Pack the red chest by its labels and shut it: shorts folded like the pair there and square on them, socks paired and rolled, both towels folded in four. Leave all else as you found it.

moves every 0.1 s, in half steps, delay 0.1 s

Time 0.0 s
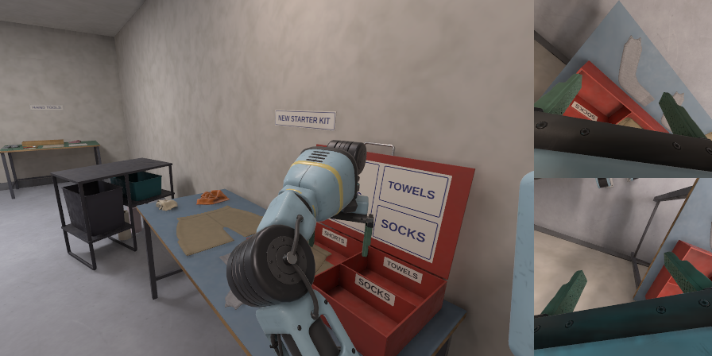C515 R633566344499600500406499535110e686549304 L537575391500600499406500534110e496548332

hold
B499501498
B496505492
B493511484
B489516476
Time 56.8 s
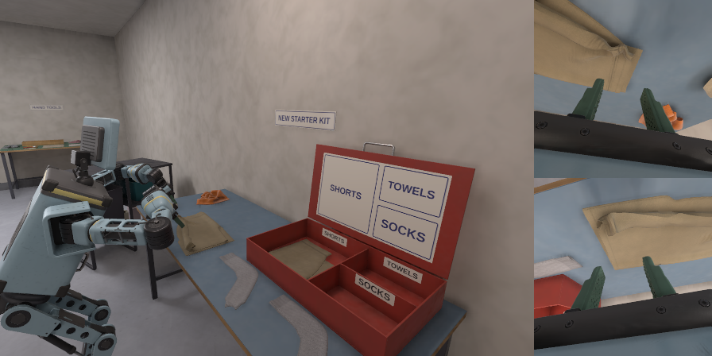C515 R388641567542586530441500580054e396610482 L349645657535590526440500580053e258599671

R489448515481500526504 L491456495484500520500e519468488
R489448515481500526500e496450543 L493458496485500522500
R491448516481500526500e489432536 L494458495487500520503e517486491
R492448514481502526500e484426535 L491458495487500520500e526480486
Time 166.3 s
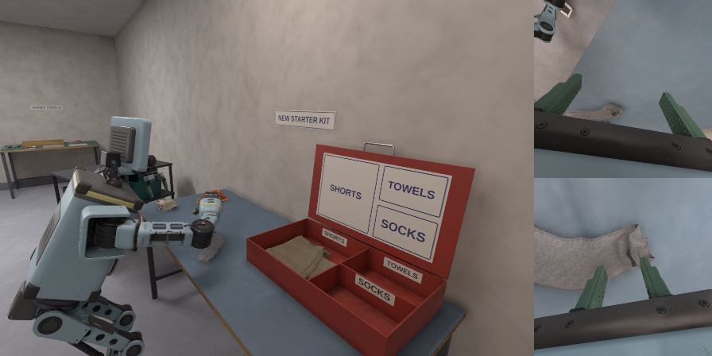C515 R418664603488594533442467574047e428626509 L332630647528595487543500590110e243603658

R467492532477502481500
R469494531477504481506e463460575
R469492531477504481500
R470492529478502482500
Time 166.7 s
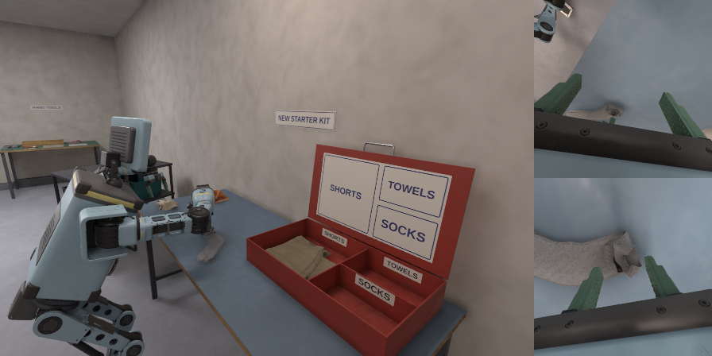C515 R412662609500599517441487579060e421617525 L332630648528595487543500590110e243603658

R482496519485502489500
R495498506
hold
hold
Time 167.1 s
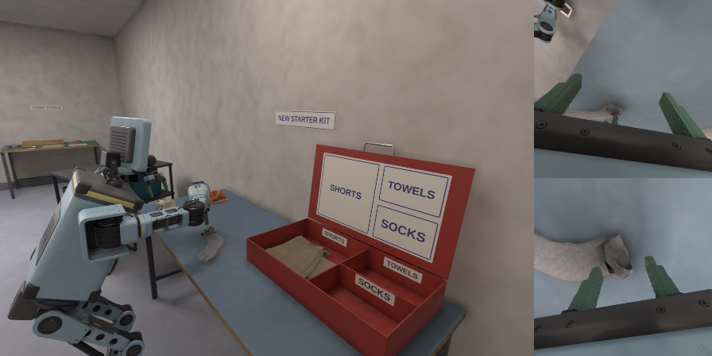C515 R407661613509599506441501581060e414613535 L331630648528595487543500590110e243603658

hold
R499500501
hold
hold
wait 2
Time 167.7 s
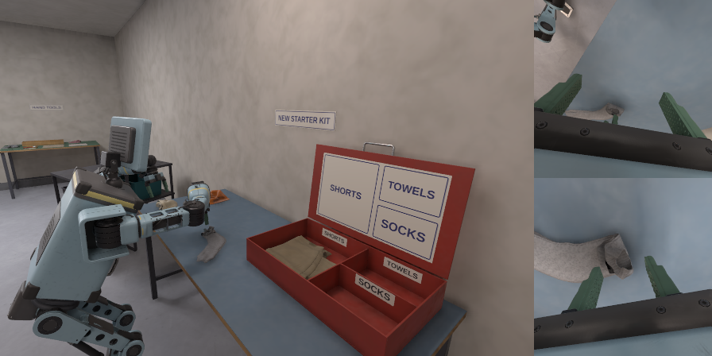C515 R408661613509599506441500581060e414613535 L332630647528595487543500590110e243603658

R500500497 L503500497 B500501500
R503500494 L504500493 B500503500
R505500491 L504500493 B500505500
R507500490 L505500491 B501506500
R507500487 L507500487 B501507500
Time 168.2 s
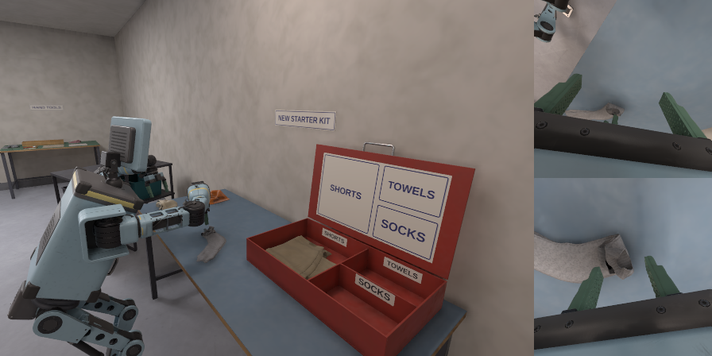C515 R407661613509599506441500581060e414613535 L332630647528595487543500590110e243602659

R509502484 L509500484 B501509500
R511500483 L512500481 B501510500
R512500481 L511500480 B501511500
R512500478 L512500478e514486502 B501512500
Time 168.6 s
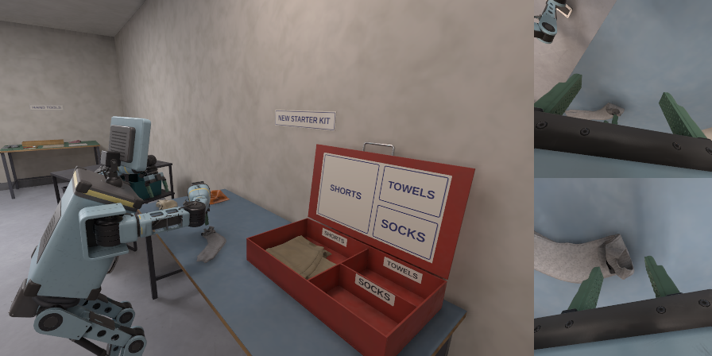C515 R408661613509599506441500581060e415614535 L332630647528595487543500590110e243601663

R515500475 L513500477e514484502 B501514501
R515500475 L515500475 B501514501
R515500475 L515502475 B501515500
R516500474 L516500471 B501515500
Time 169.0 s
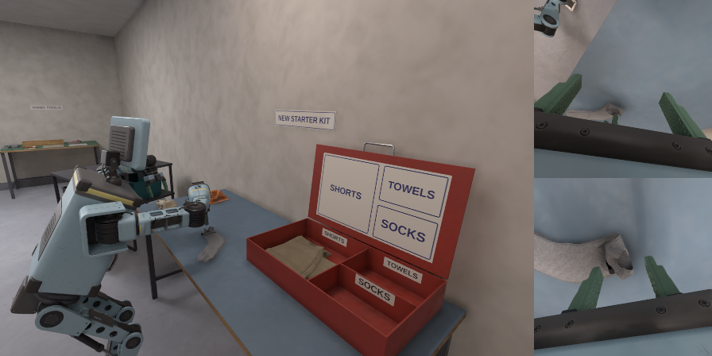C515 R407661613509599506441500581060e416615535 L332630647528595487543500590110e243599669

R517500472 L516500471 B502516500
R517500470e516496471 L517500472 B502516500
R517500472e516494468 L517500472 B501516500
R517500472 L516500471 B501516500
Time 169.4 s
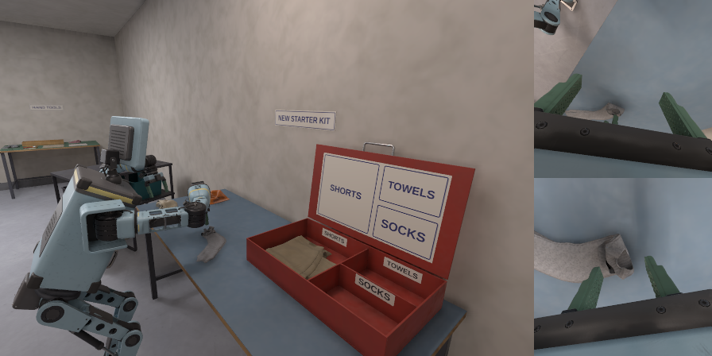C515 R408661613509599506441500581060e416615535 L332630647528595487543500590110e245596676

R516500471 L516500471 B502516500
R516500471 L517500472 B502516501
R516502474 L517500472 B501516501
R516500474 L514500473 B501515500
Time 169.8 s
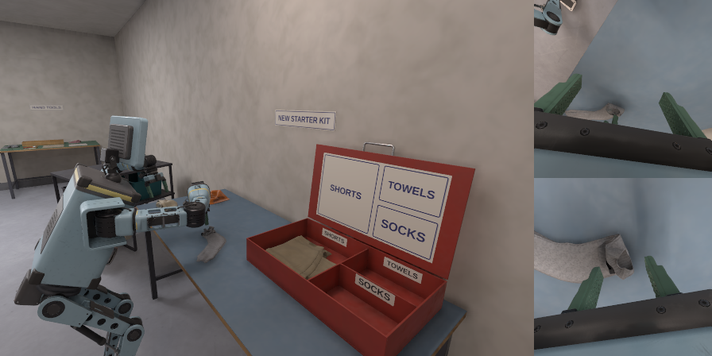C515 R408661613509599506441500581060e415615535 L332630647528595487543500590110e247593683

R515498475 L512500475 B501514500
R515500475 L513500477 B501513500
R515502478499500501500 L513500480 B501512500
R512500481 L512500481 B501511500
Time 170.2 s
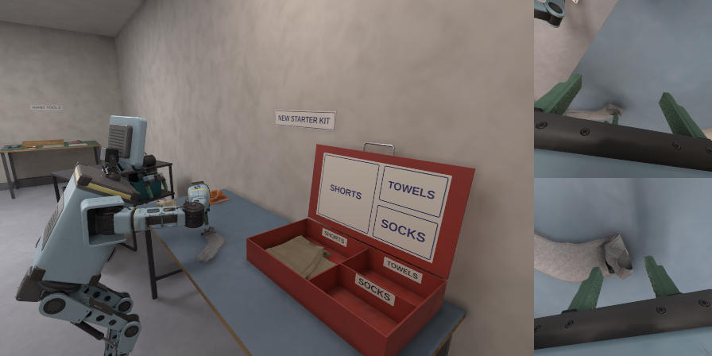C515 R408661613509599506441500581060e414615534 L331630647528595487543500590110e249591689

R511500483 L511500483e518486498 B501510500
R508500486 L509500484e515488498 B501509500
R507502487 L507500487e513492498 B501507500
R505500488 L505500488 B501506500
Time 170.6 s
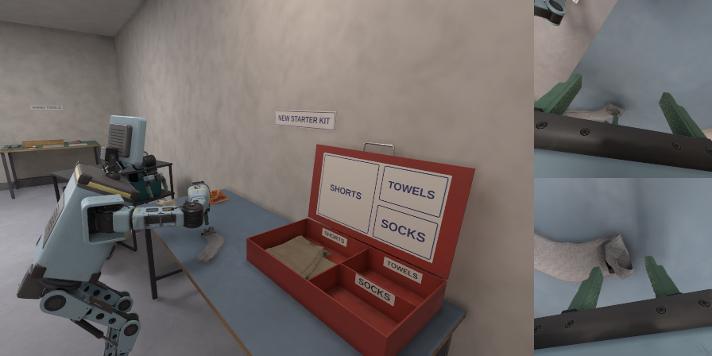C515 R408661613509599506441500581060e413616535 L332630647528595487543500590110e250589693

R504500493 L505498491 B500504500
R504500496 L504500496 B500503500
hold
hold
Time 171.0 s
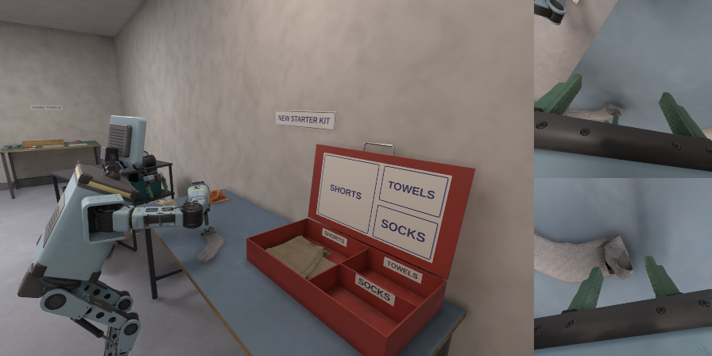C515 R408661613509599506441500581060e412616535 L332630647528595487543500590110e251588695

L500500500
hold
hold
hold
R503508503487500491497
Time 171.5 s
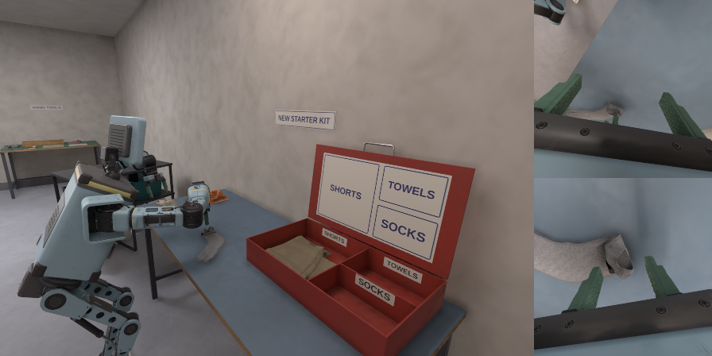C515 R408661613509599506441500581060e412616535 L332630647528595487543500590110e251588695

R505516507475502483493
R506520511471502479500
R507518510471502479497e476478565
R507518507471502479500e473468562
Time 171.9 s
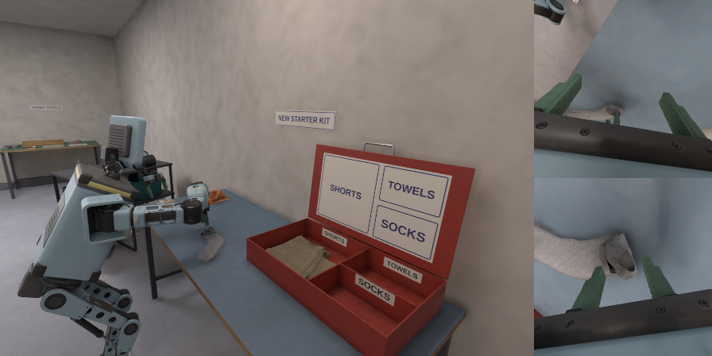C515 R408664614517598494442515580053e409614544 L332630647528595487543500590110e251588695

R507516507471502479496e467470565
R506518508471502479500e462476565
R506518508472500480500e460484561
R504516504484500488500e475494536
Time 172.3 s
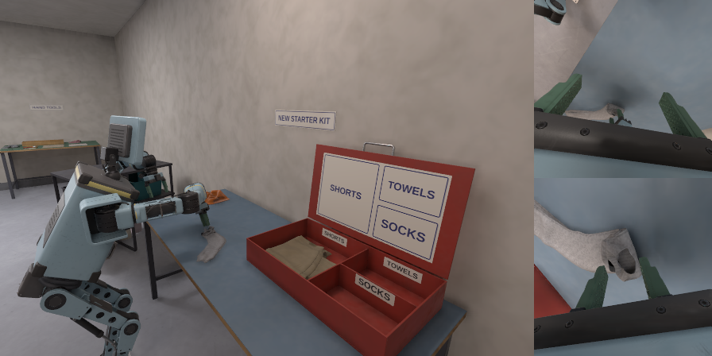C515 R410669616534589469449545573046e402608558 L332630647528595487543500590110e251588695

R503518500
R504518496
R504520496500500500500
R503520497
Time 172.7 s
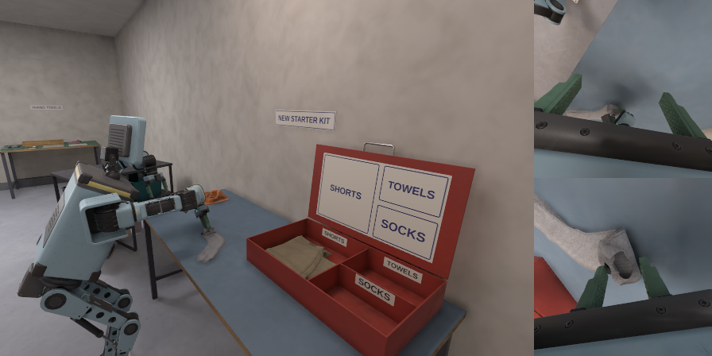C515 R410672616538585463451553570046e399608563 L332630647528595487543500590110e251588695

R501518499500500500495
R503512497
R503506497500500500495
R503502497
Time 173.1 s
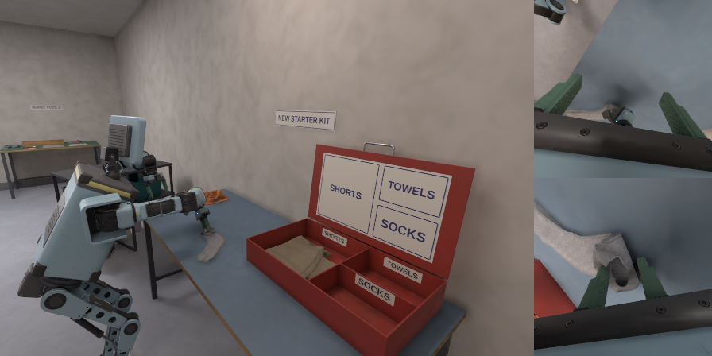C515 R411676616538584463452553570041e399611562 L332630647528595487543500590110e251588695

R503502497500500500495
R503504497
R501504496500500500494
R501504496
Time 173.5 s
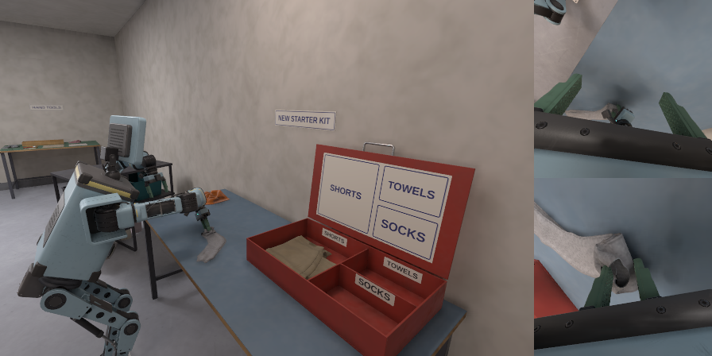C515 R412677615538584463452553570031e399611562 L332630647528595487543500590110e251588695

R504504496500500500495
hold
R503502497500500500490
R504506496500500500490
